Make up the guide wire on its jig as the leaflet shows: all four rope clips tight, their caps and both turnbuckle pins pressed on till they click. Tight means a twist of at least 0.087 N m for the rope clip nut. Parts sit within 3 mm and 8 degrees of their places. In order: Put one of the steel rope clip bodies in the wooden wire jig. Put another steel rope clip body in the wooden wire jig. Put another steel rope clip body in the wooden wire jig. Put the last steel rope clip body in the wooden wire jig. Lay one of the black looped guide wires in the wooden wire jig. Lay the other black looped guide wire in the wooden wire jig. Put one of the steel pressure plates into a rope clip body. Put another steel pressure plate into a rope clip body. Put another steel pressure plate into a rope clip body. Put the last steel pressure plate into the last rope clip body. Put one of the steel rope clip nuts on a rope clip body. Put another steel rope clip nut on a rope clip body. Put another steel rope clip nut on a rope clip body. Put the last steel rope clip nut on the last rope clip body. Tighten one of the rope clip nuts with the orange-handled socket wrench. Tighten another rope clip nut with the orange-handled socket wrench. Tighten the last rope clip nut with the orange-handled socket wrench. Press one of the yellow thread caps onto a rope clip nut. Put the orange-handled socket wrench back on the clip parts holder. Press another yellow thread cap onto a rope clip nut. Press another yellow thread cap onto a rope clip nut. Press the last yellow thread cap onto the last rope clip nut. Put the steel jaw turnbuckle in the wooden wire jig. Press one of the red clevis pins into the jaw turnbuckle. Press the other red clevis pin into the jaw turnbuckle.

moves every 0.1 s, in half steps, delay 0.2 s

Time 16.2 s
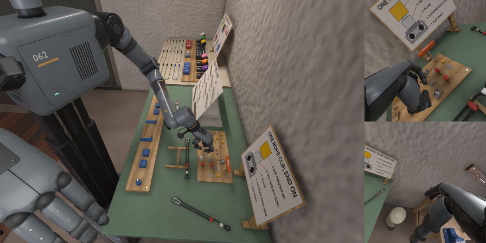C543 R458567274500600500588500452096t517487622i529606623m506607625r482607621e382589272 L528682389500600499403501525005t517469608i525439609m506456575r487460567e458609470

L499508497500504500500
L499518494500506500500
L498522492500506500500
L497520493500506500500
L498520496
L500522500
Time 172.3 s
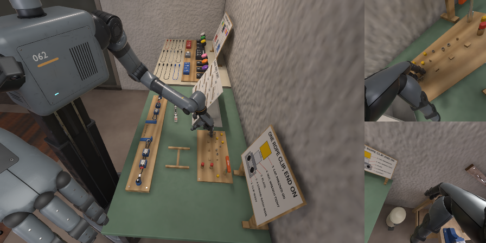C543 R458566274500600500588500452096t517487622i529606623m506607625r482607621e382589272 L531690429472596502404472507072t517513622i529393623m506456575r487460567e442616467

L480504494
L478504497i500502501
L478504500
L478504500
L483504500
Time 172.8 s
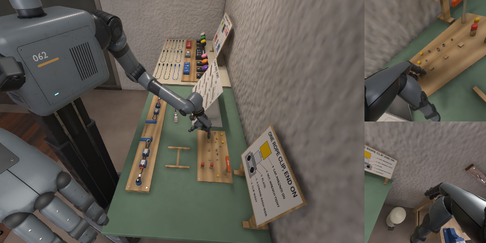C543 R458567273500600500588500452096t517487622i529606623m506607625r482607621e382589272 L527690427472596502404472507071t517513622i529395624m506456575r487460567e438617468

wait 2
Li500503501
hold
L500494500500500500500t500492502i499507502
L497484501t500487502i499512502
L499472502t500486501i499514501
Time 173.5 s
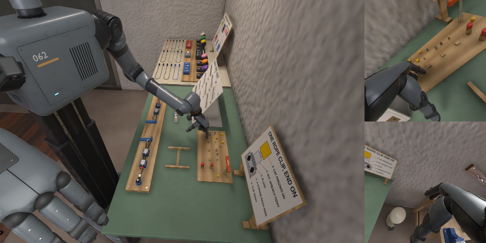C543 R458567274500600500588500452096t517487622i529606623m506607625r482607621e382589272 L525690427472596502404472508071t517512622i529394624m506456575r487460567e437617468

L499462502i499511497
L500458500i499510492
L500466500i499511486
L500478500t500500496i500511487
L500490500t500495492i499510492
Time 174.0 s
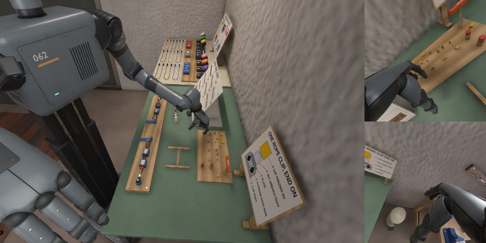C543 R458567274500600500588500452096t517487622i529606623m506607625r482607621e382589272 L524682427472596502404472507044t517496625i527415620m506456575r487460567e436615471

Lt500489485i499510497
Lt500489486i499510499
Lt500490491i500506499
Lt500490497i500505500
Lt500489499
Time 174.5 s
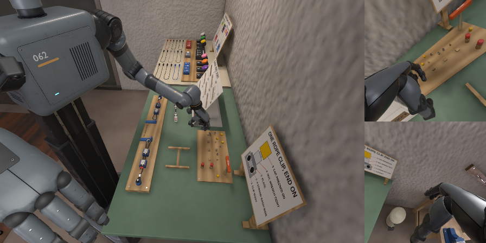C543 R458567274500600500588500452096t517487622i529606623m506607625r482607621e382589272 L524680427472596502404472508024t517485609i526432609m506456575r487460567e436615471

Lt500499499i500502499
Lt500495498i499509496m500500497r500500498
Lt500499500i500499500m500500499r500499500
Li500498501m500500501r500500501
Lt500498501i500496502m500500502r500500501
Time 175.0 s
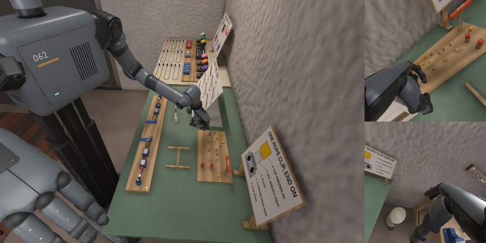C543 R458567274500600500588500452096t517487622i529606623m506607625r482607621e382589272 L524680427472596502404472508011t517475607i525440607m506456574r487460566e436615471

L505492503t500501504i500497504m500500501
L512482511t499513513i501484514
L523484520t500528516i503466516
L533502530501500503500t500535510i503464509
L533518527t500526502
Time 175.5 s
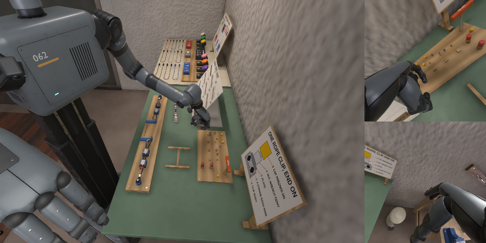C543 R458567274500600500588500452096t517487622i529606623m506607625r482607621e382589272 L526678428472596502404472507017t517477613i526431615m506456575r487460567e437615472

L520524516i501491498
L507520507t500505498
hold
hold
L500500500t500501500
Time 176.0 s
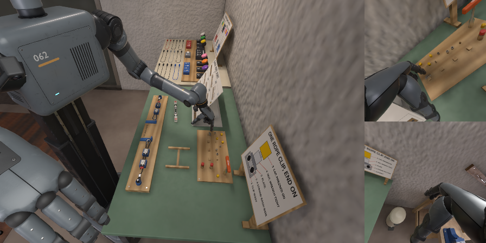C543 R459567274500600500588500452096t517487622i529606623m506607625r482607621e382589272 L532681433471596502405470507070t516512622i529395624m506456575r487460567e441614471

hold
hold
hold
hold
hold
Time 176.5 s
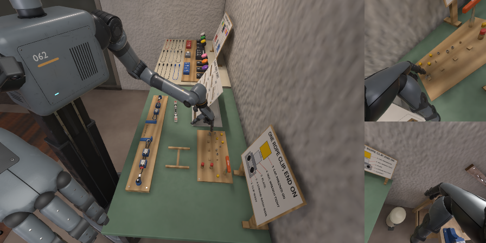C543 R459567274500600500588500452096t517487622i529606623m506607625r482607621e382589272 L532682433471596502405471507072t516513622i529394624m506456575r487460567e441614471

L489506502
L479512503
L476516503
L479518503
L487520501
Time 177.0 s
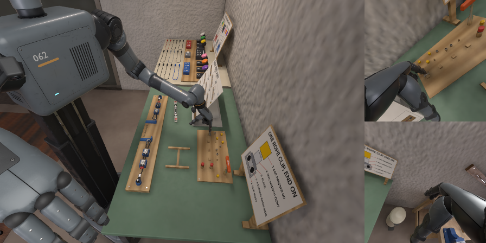C543 R459567274500600500588500452096t517487622i529606623m506607625r482607621e382589272 L528684433471596502405471507071t516513622i529394624m506456575r487460567e438615472

L496520499
L501512498
L506504499
L509500501
L509498501
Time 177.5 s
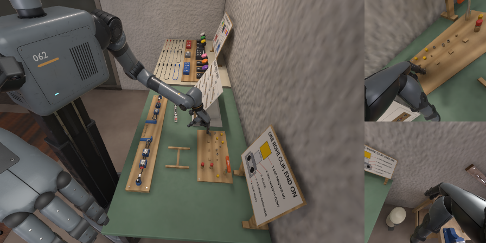C543 R459567274500600500588500452096t517487622i529606623m506607625r482607621e382589272 L527688433471596502405471507071t516513622i529394624m506456575r487460567e438615471

L509498501
L510500500
L510500500
L508500498
L507500500
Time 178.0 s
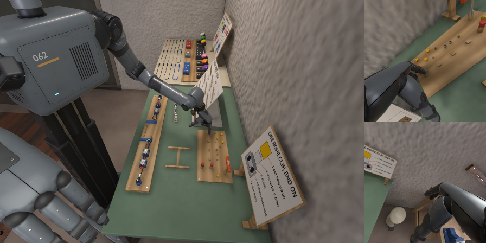C543 R458567274500600500588500452096t517487622i529606623m506607625r482607621e382589272 L530687433471596502405471507071t516513622i529394624m506456575r487460567e440615470

L507498500
L507494500
L506488499
L504480498
L501476498
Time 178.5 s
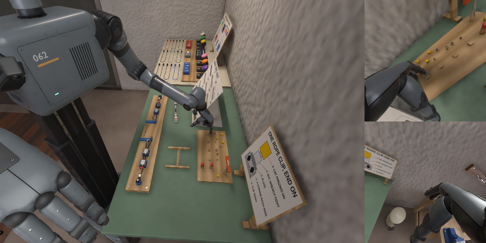C543 R458567274500600500588500452096t517487622i529606623m506607625r482607621e382589272 L532687433471596502405471507071t516513622i529394624m506456575r487460567e441615470

L499482502
L500488500
L500494500
hold
hold
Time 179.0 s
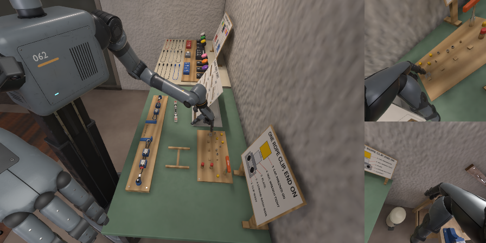C543 R458567274500600500588500452096t517487622i529606623m506607625r482607621e382589272 L532682433471596502405471507071t516513622i529394624m506456575r487460567e441614471

L499508502
L499518502
L499526502
L500530500
L500526500
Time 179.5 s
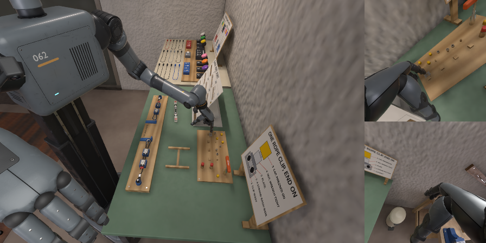C543 R458567274500600500588500452096t517487622i529606623m506607625r482607621e382589272 L532685434471596502405471507071t516513622i529394624m506456575r487460567e441615470

L500518500
hold
L498502499
hold
L500502500
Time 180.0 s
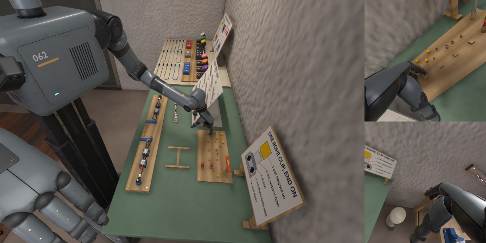C543 R458567274500600500588500452096t517487622i529606623m506607625r482607621e382589272 L532689434471596502405471507072t516513622i529394624m506456575r487460567e442616469

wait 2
L500504500
L500506500
hold
L498508499
L500508493
L502508487
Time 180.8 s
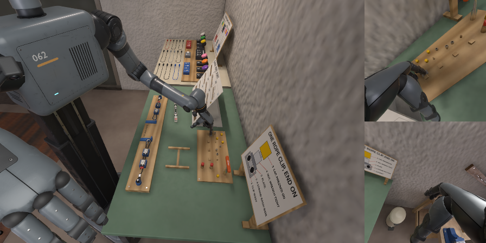C543 R458566274500600500588500452096t517487622i529606623m506607625r482607621e382589272 L532689433472596502404472507071t516513622i529395624m506456575r487460567e441616469

L502508482501500503500
R503500499 L499508480
L495508479
L492508480
L488508485i500501500
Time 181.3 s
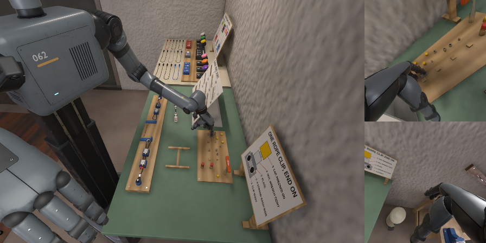C543 R458566274500600500588500452096t517487622i529606623m506607625r482607621e382589272 L532690430473596502404473507072t516513622i529394623m506456575r487460567e442616467

L485508487
L481506492i500503501
L479506495
L478506500i499505502
L477504502i499506502
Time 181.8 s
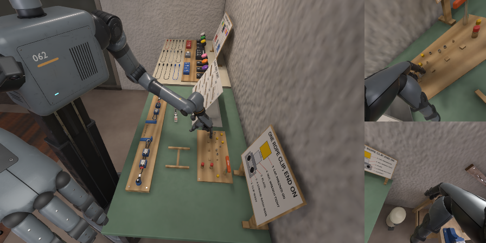C543 R458566273500600500588500452096t517487622i529606623m506607625r482607621e382589272 L529690426473596502404473507073t516513622i529391622m506456575r487460567e440617466

L477504502i499506502
L480504501
Li500501500
L496502499i500499500
hold
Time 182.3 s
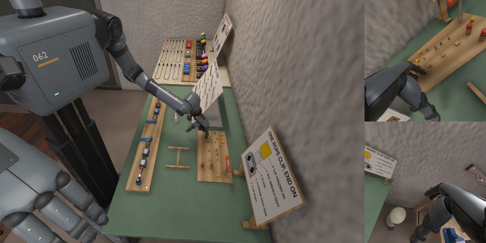C543 R458566274500600500588500452096t517487622i529606623m506607625r482607621e382589272 L524690426472596502404472507070t516513622i529397624m506456575r487460567e436617467

Li500499499
L500498500500500500500t500497501i499506502
L502486501t500492502i499511501
L501474503t500488502i499510500
L500464500t500490501i499508498
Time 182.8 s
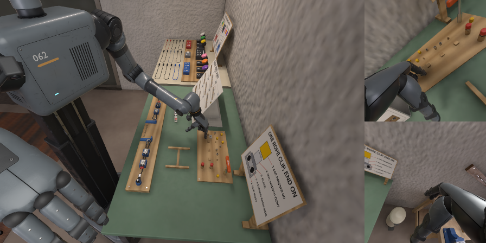C543 R458566274500600500588500452096t517487622i529606623m506607625r482607621e382589272 L524689426472596502404472507064t517510623i528403626m506456575r487460567e436617468

L500460500t500490498i499508492
L500462500t500490492i499512485
L500470500t500489487i499511485
L500484500t500489486i499510491
L500496500t500489490i499510497
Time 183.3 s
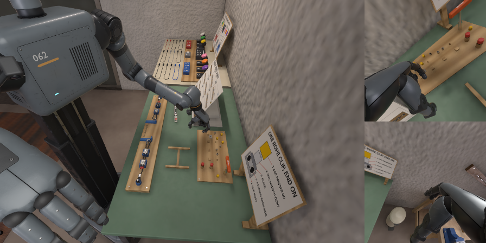C543 R458566274500600500588500452096t517487622i529606623m506607625r482607621e382589272 L524680426472596502404472507039t517493620i527420614m506456575r487460567e435616470

Lt500489496i499512500
Lt500490499i499505500
Lt500490500i499505500
Lt501498499i500504498m500500499r500500499
Lt501504500i500502500m500500499r500501500
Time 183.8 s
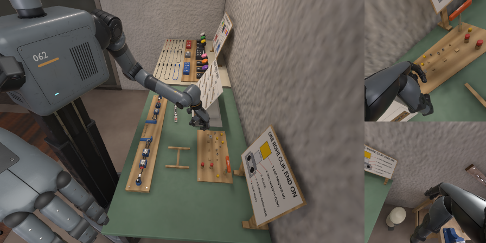C543 R458566274500600500588500452096t517487622i529606623m506607625r482607621e382589272 L524679426472596502404472507014t517475608i526433609m506456575r487460567e435616470

Lt500501500m500499500r500500501
Lt500497500m500500501r500500501
hold
L500496500t500496498i499505498m500500499r500500499
L506484502t500498500i500499500m500500499
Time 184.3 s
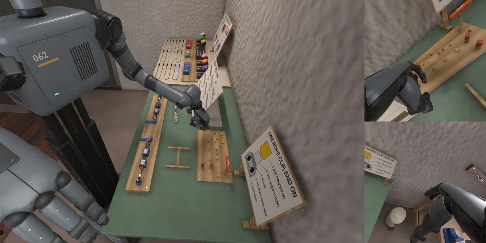C543 R458566274500600500588500452096t517487622i529606623m506607625r482607621e382589272 L524679426472596502404472507011t518474608i526436609m506456575r487460567e435616470

L515476503501498498500i500499500
L529490503501490491500m500500501
L543512505501484484500
L550526505501480477500
L552532506502476475500
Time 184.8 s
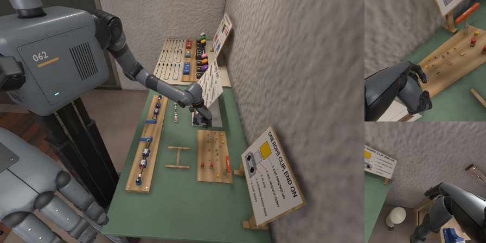C543 R458566274500600500588500452096t517487622i529606623m506607625r482607621e382589272 L530677427478597501403478501009t518471608i526436609m506456575r487460566e437617468

L548536504502476475500
L544536503502478475500
L532532502502484479500
L521524502501490488500
L509514501
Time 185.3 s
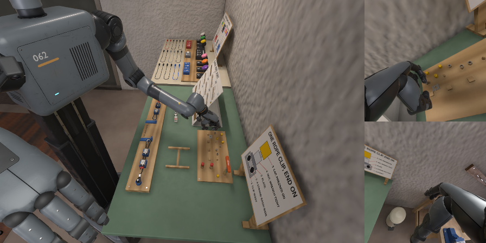C543 R458566274500600500588500452096t517487622i529606623m506607625r482607621e382589272 L543686428498600500402498481009t518472608i526436609m506456575r487460566e439621459

hold
L499502502501500498500
hold
L498500499
hold
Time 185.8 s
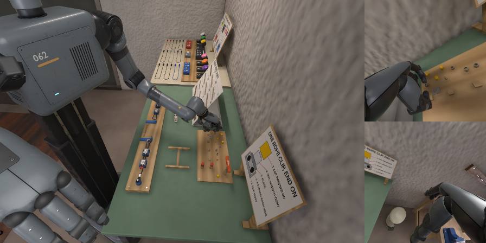C543 R458566274500600500588500452096t517487622i529606623m506607625r482607621e382589272 L545688429500600500402500479009t518472608i526436609m506456575r487460566e439621458

hold
hold
L501508496
L501516491500502500500
L502520489500504500500
L503522492500504500500
